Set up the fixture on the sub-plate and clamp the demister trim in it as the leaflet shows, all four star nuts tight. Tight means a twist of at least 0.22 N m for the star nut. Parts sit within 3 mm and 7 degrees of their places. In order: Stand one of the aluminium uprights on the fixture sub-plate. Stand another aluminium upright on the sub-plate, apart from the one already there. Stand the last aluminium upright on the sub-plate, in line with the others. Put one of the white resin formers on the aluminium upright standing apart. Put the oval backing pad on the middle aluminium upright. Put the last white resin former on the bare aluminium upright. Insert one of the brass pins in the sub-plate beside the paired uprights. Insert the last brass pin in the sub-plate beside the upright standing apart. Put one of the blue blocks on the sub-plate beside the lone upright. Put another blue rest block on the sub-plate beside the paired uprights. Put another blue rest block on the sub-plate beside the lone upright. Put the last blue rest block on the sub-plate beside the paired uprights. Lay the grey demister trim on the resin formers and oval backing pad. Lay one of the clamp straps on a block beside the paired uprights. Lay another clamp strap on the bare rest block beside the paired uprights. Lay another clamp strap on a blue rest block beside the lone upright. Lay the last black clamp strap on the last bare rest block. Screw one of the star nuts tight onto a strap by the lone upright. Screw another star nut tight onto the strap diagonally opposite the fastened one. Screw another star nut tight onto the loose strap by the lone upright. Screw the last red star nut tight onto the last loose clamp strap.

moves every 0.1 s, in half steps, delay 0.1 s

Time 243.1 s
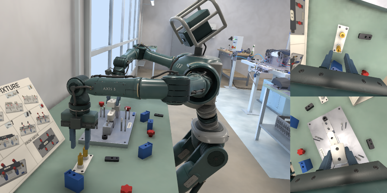C516 R465591517490590458403501525040e492533616 L452600426502600499600498495036e525540415

R496500388500478502500
R498500399500480502500
R498506423500484500500
R497514454500490500500
R496524481
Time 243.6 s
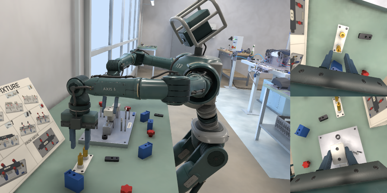C516 R466592491499590457400502507040e490539588 L452601426502600499600498495036e525540415

R497530495
R498526501
R500514502
hold
R500500500
